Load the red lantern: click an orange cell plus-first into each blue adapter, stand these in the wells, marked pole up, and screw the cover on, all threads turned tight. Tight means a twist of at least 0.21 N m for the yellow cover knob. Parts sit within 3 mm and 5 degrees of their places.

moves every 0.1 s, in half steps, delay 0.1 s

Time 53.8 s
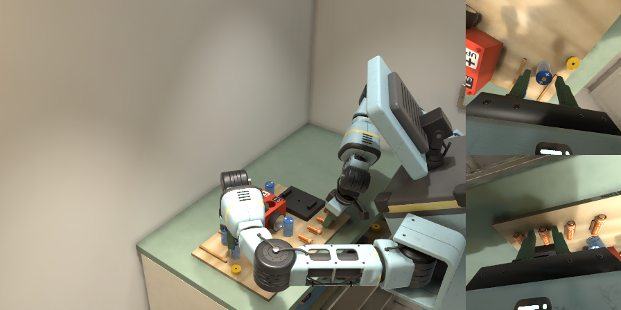C533 R569781581474594522435500424033e609692632 L493770547500600500460500408050e517720474

L499506502
hold
hold
hold
hold
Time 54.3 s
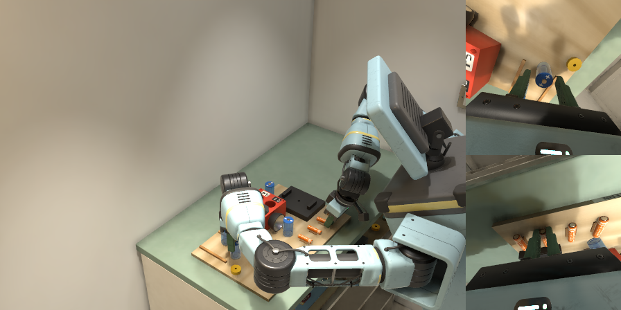C533 R570781581474594522435500424013e609693632 L493771547500600500460500408050e517721474

L500500500500500500460
L500500500500500500460
L500500500500500500460
L500500500500500500468
hold
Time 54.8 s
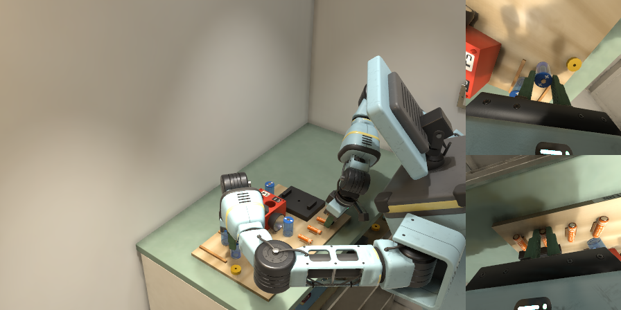C533 R569781581474594522435500424013e609693632 L493771547500600500460500408032e517721474

hold
R500498500 L500498500
R498490499500498500500 L500494500501500498500
R497474498500490500500 L503482499502500497500
R493460496500478500500 L506472501505498491500
R488448493502464501500 L517466503511496481500
R484440488502452501500 L526468504517494468500
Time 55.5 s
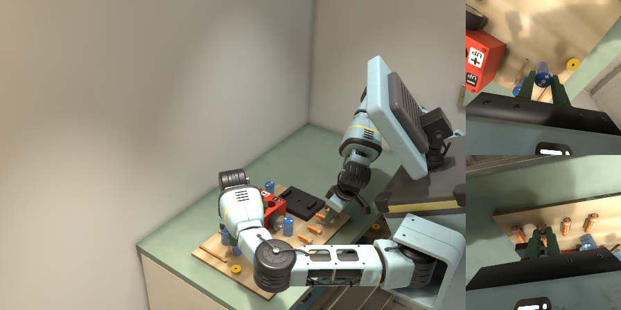C533 R568775580472594519445500417013e611691633 L494766547505600503461505408032e517720474

R481436484500444500500 L535468504523494458500
R479434485500440500500e533482522 L543466507530492450500
R477434484500440500500e529484517 L546464509531490448500
R476432481500440500500 L547466507532490447500
R475434480501438498500 L547466507532492447500
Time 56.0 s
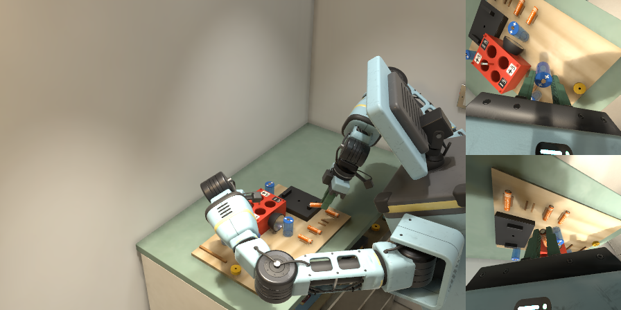C533 R563757576466594501495500400013e619685638 L505757549544586528478540411032e517724469

R473438479503438499500 L547464507532492447500
R469440474502438501500 L547464507532492447500e509534468
R466444471500442500500 L545464506532492447500e511534465
R468454472500450500500 L545464506532492447500
R471464474500462500500 L544464508531492448500
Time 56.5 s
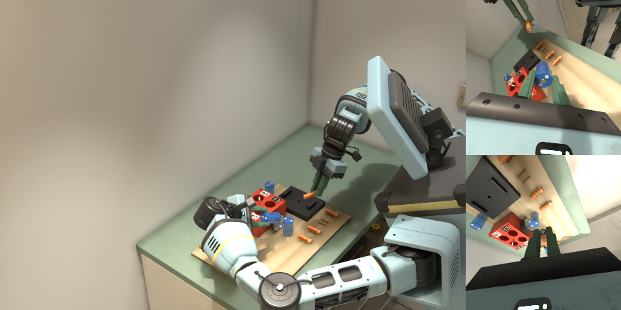C533 R554741570471594483549500413013e619688639 L518747550573543552513567427032e519733460

R479476481500476500500 L542464508529492452500
R489490491500488500500 L538470506524492459500
R495496497 L530478504517494471500
L520486505510498483500
L510494503505500491500
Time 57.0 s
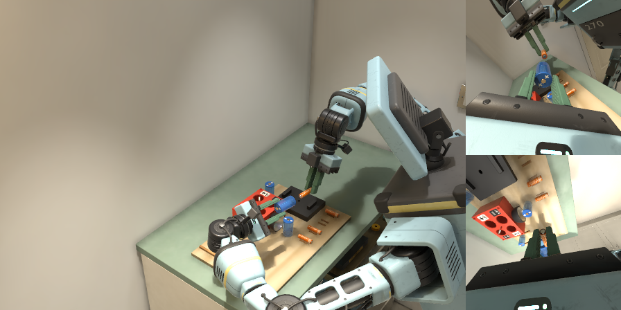C533 R550736566474594478563500422013e615690636 L527738552578503563543571444032e523743452

hold
hold
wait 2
R495504504
R490508508502500501500
R485512510503498499500e496500495
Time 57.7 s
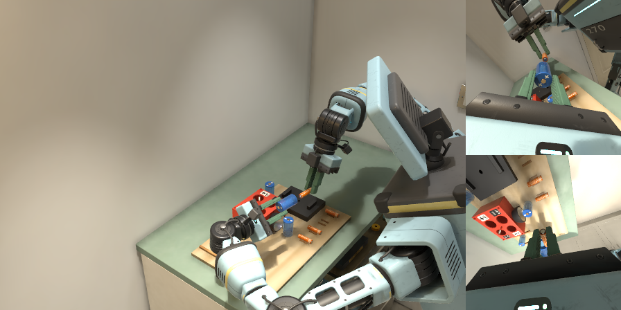C533 R550736566474594478563500422013e614690636 L528738552578500563544571445032e524744452

R483514509502498497500
R485508502
R489504496
R490500494
R492500493
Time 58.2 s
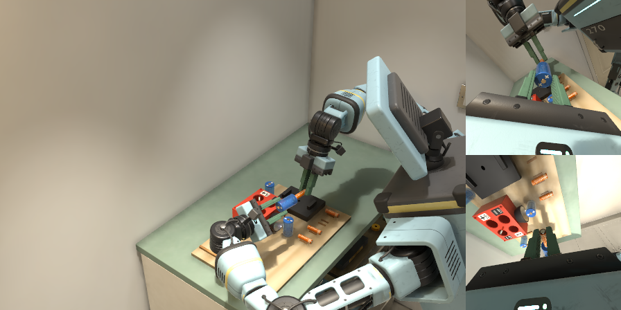C533 R546739568475595479563500423013e612691634 L528738552578500563544571445032e524744452

R494500494
R496500495
R497500498
hold
hold
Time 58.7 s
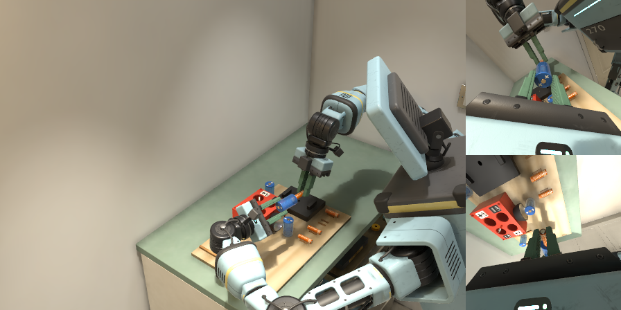C533 R545739567475595480563500423013e611691633 L528738552578500563544571445032e524744452

hold
R496500495
R489500491
R486500489
R487500490500500500516
R492500493
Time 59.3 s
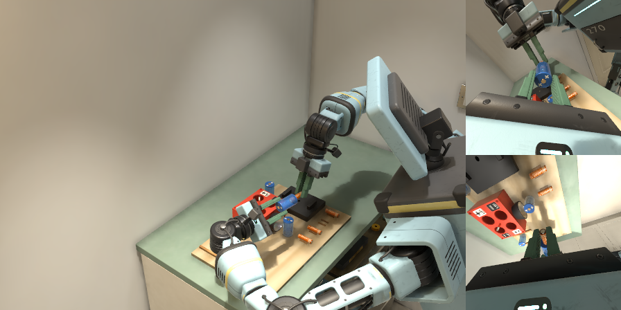C533 R543739565475595479563500423013e609691631 L528738552578500563545571445032e524744452

hold
hold
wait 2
R502500501
R508498507
R516496512499500502500
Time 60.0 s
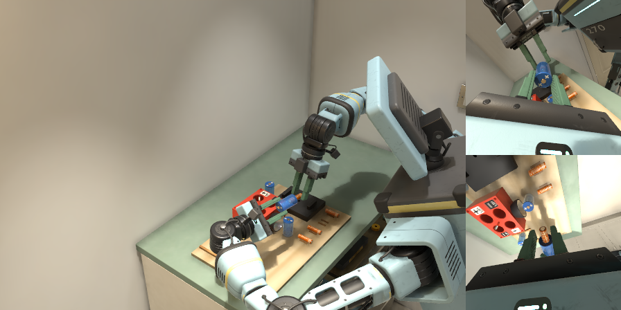C533 R542739564475595480563500423029e609691630 L528738552578500563544571445032e524744452

R519496516491500511500
R515498514482500522471
R510500511471500534500e555528572 L502500501
R504500505462500545500
R502498501459498550500
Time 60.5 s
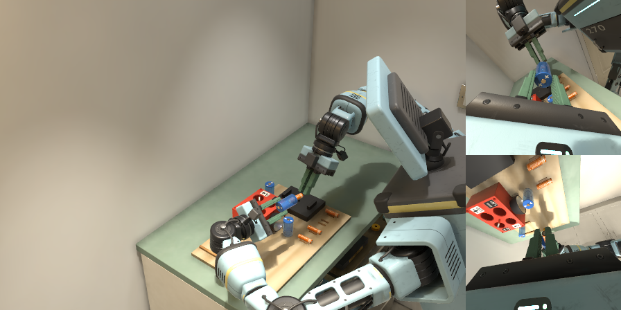C533 R545739568457583465563500422002e618695642 L528738552578500563544571445032e524744452

R501498498457498549500
R501498498457498549500
R503500499460498548500
R503498499462498545500
R500498500463500543500e532640512
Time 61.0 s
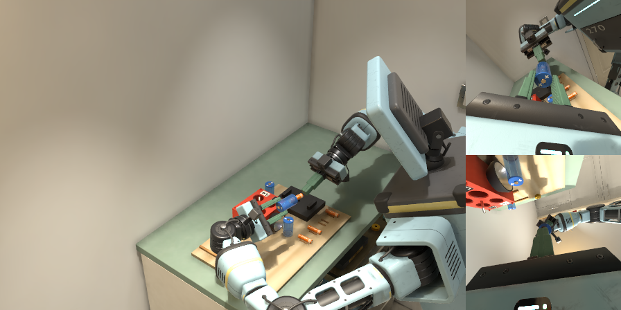C533 R546738567428537441564500423000e632717659 L528738552578500563544571445032e524744452

R499500502468500539500
R499502502475500530500
R498502503483502520500
R496500502
hold
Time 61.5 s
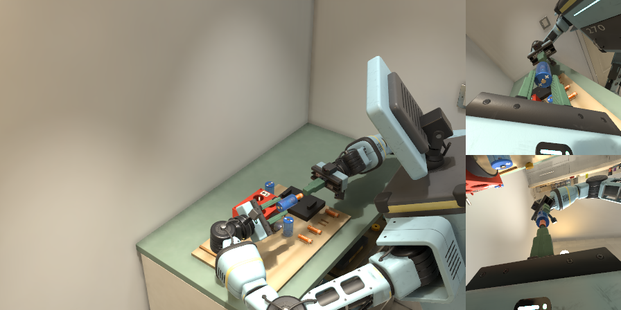C533 R546738567423503437564500423000e640749658 L528738552578500563544571445032e524744452

hold
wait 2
R496502495
R492502490499502502500
R485502486
R482502483499502502500
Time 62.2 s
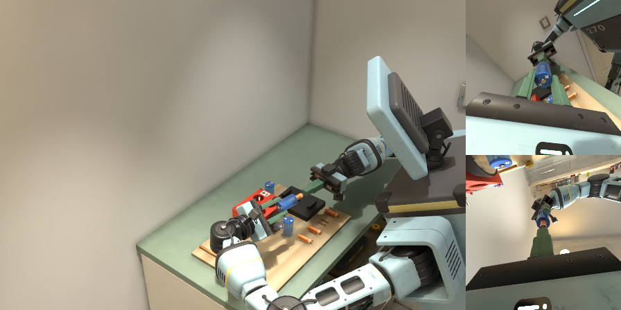C533 R545738567422502437563501422000e639752657 L528738552578500563544571445032e524744452

R481502482
R480500483
R480500483
R478502482
R480502483
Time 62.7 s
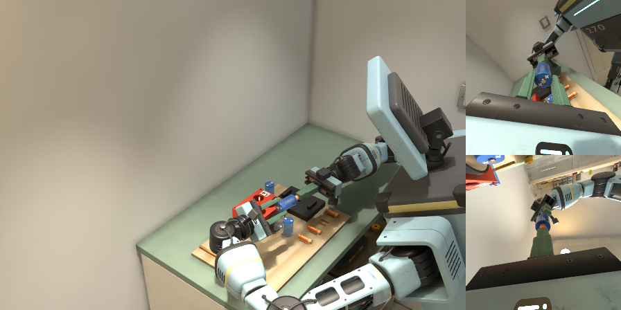C533 R540739562422500438562501422000e633755652 L527738552578500563544571445032e524744452

R481502484
R488500488
R496502495
R505502503
R513502510499502497500 L504498505
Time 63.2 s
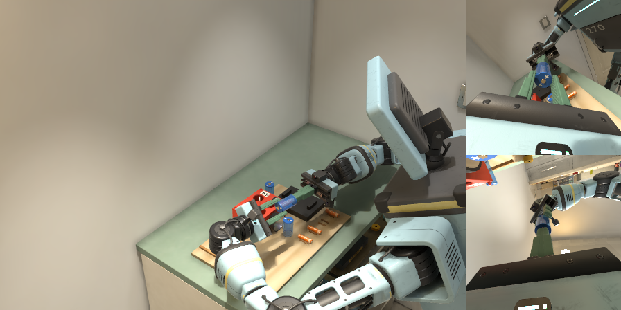C533 R537739560422500438562501422000e629756650 L527738552578500563544571445032e524744452

R517504515500506493500 L500500507498504508500
R519506518501512487532 L497502510495506516500
R519514518500522477500 L494506515493512528500
R519520518498530468500 L489508522488516540500
R520526517498534464500e482504487 L488506528486518547500e476454560
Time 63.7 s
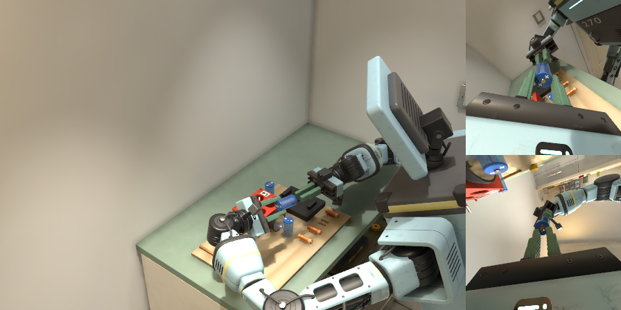C533 R542741564416509446554495416021e633757651 L527739554580511558533573441032e522742457

R521530515498538460500e466494482 L488508528487520550500e478446564
R521534515499540458500e454490475 L485508529486520552500
R522536513498540457500e446488466 L485508529485520554500
R522538511498540457500e441486458 L484506530485522554500
R523538509500540456500e439484454 L484506530486522552500
